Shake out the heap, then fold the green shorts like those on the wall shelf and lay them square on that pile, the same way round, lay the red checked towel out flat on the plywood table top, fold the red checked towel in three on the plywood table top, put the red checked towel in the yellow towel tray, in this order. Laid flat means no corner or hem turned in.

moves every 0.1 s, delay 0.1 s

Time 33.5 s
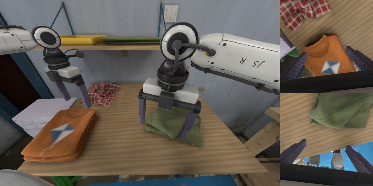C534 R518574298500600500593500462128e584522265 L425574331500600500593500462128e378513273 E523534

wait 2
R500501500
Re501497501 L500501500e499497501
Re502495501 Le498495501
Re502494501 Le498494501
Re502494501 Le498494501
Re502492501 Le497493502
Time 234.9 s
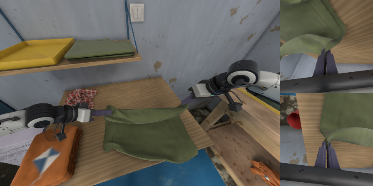C544 R558599329478591534404485477005e631549258 L458609321553567552416534542003e367544239 E494543

R504517472489498503500 L503508483504511507500
R504517472489498502500 L503509483504510506500
R504518473490499501500 L504510484503509505500
R504519473491499500500 L504511483503508503500
R504519474492499500500 L504511484503507503500
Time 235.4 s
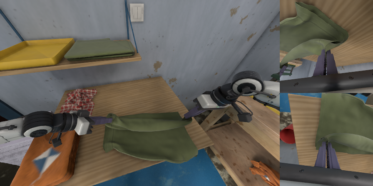C544 R561608314473595516405477478005e634547251 L460614312555569546423521560003e367544237 E494543

R504518476492499500500 L503511485504507503500
R504516479492499500500 L503510486503507503500
R504514482493499500500 L502508488503506502500
R503511486495499500500 L502507491502504501500
R502508490 L501506493501502501500
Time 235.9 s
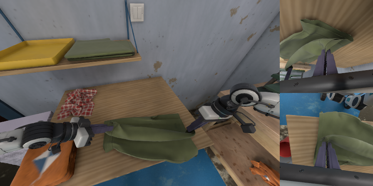C544 R563618301473596502406474480005e635546248 L462619304557569544430514570003e366546234 E494543

R501504495
hold
R500500499499500500500 L500500500
hold
hold
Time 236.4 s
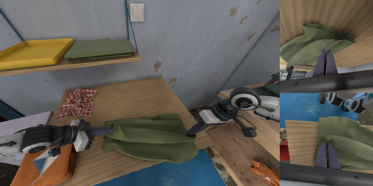C544 R563620298473596499406473480005e635546247 L462621303558569543431512572003e366546234 E494543

hold
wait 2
R500496504 L500498501
R499492508501500500500 L499496504500499500500
R498489512502500500500 L499494506499498499500
R497486514502500500500 L498492508498497499500
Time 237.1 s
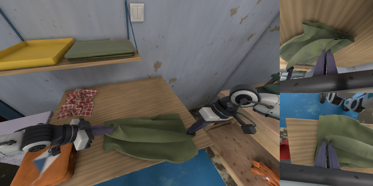C544 R563618301472596500406473480005e635546248 L462620304557569544431513571003e366546234 E494543

R496483518503500500500 L497490509498496499500
R496481520504500500500 L497489510498495499500
R496479521504501500500e496500512 L497488512499494499500
R496478522504501500500 L498488512499494499500
R496479523504500500500 L498488511498495498500
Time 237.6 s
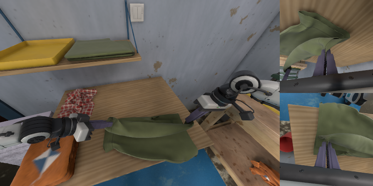C544 R561609310472596506406474479005e633548253 L461615309555570546426516565003e366544235 E494543

R495480523504500500500 L497488511498495498500
R495480523504501500500 L497488512498495499500
R496480524504501500500 L497489512498495499500
R497481525505501499500 L498490513499494498500
R496482526506501498500 L497491513499494498500
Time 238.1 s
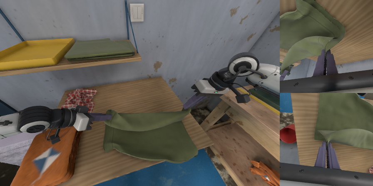C544 R558597324472595514405476478005e629550262 L459608316553570549420521556003e367543237 E494543

R496483527506501498500 L496491513498494498500
R496484528506501498500 L496491513498494498500
R496484527506501498500 L497492512499494499500
R497485525506501497500 L497492512499494499500
R497486522505501498500 L497492511499494499500
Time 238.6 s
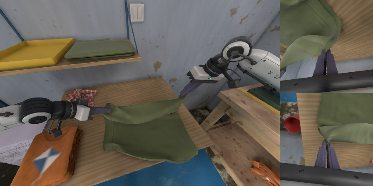C544 R556588337476594523404481478005e623550272 L458604322549569552415525546003e368542240 E494543

R497488519504501499500 L497493510499495499500
R498491515503500499500 L498495507499497499500
R499493511503500499500 L499497505499498499500
R499496506 L499498503
hold
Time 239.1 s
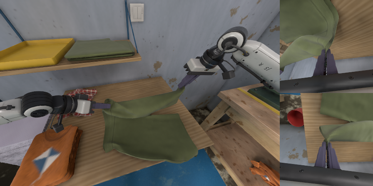C544 R554582347479593530404485477005e618549278 L457601327547569555412528539003e368541242 E494543

hold
hold
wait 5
R501504498 L500501498
R501508495 L501502496500501501500
R502512493 L501503494501502501500
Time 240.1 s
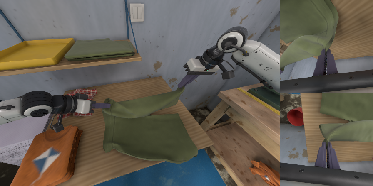C544 R555583347479593531404485477005e618549278 L457601327547569555412528539003e368541242 E494543

R502514491 L501505492501503501500
R502517489 L502506490501504501500
R502520487 L503506489501505501500
R502521486 L503508488501505502500
R502521484499500501500 L502510487502505502500
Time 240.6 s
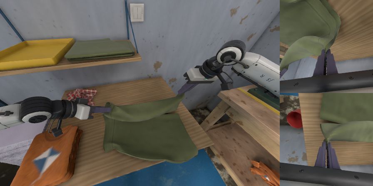C544 R556592342479593531404486477005e622552272 L458603322549569553415526545003e368542240 E494543

R503520483 L503511486502506502500
R503519482498500502500 L503511485501506501500
R503519482498499502500 L503512486501506501500
R503519482498499502500 L503513486502507502500
R503519481 L503513485502507502500
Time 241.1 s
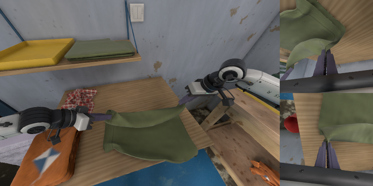C544 R557603333476593529404483478005e628553263 L459610315552569549419522555003e367544236 E494543

R503519481498500502500 L504512485501506501500
R503519481 L504513485501506501500
R503519481498499502500 L503513486502506502500
R503519481498499502500 L503514486502505502500
R503519482 L503514486501505501500
